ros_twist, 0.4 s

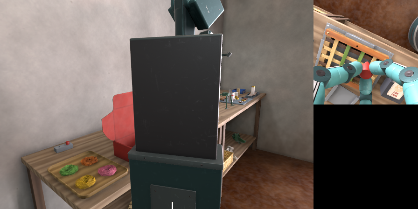R 678 -86 372, 11 -6 -99, -86 50 -12, 12, tips 0 -14 152, 13 7 151, -13 7 152. Base. Camera -604 -90 492, 93 27 -23, 27 -96 -3

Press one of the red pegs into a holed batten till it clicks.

twist: {linear: {x: 0.000, y: 0.002, z: 0.000}, angular: {x: 0.00, y: 0.00, z: 0.00}}
gripper: {position: 0.023}
thumb: {thumb_x: 0.000, thumb_y: 0.000, thumb_z: 0.000}
index: {index_x: 0.000, index_y: 0.000, index_z: 0.000}
middle: {middle_x: 0.000, middle_y: 0.000, middle_z: 0.000}
cmd_vel: {linear: {x: 0.000, y: 0.000}, angular: {z: -0.310}}
